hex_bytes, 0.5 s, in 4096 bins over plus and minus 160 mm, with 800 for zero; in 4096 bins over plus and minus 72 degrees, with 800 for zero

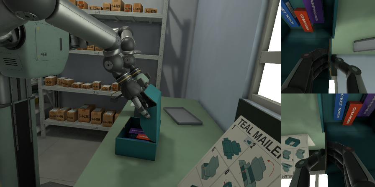R 43 229 640, 61 79 -6, 11 0 99, 1, tips 0 -16 145, 23 3 146, 0 3 144, -23 7 145. L 80 228 853, 60 78 -17, 28 0 96, 0, tips 0 15 144, 23 -5 145, 0 -3 145, -23 -4 144. Base. Camera 1218, 2 23 97, 100 -7 0

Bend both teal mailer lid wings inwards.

88A7AE7CF78C8037DCF6880077783180085581E80081980680081680A88E8407D087F807814F9C80086E8278007C48158007DC80A8007E2802800800800
